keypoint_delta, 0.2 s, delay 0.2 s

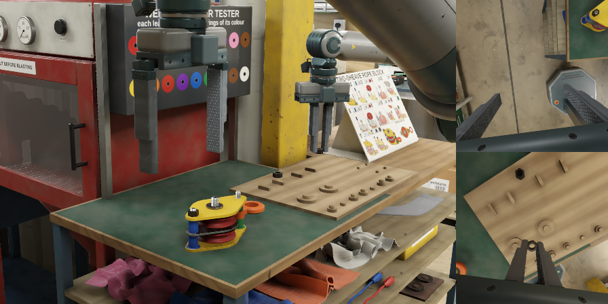R 238 340 1390, 1 100 1, 98 -1 21, 18. L -56 191 739, 0 100 0, 58 0 81, 128. Base. Camera 474, 0 25 97, 100 -2 0

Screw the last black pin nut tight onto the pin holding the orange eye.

R403501396520499483479499514 L500500499500500501500500501 B500500500
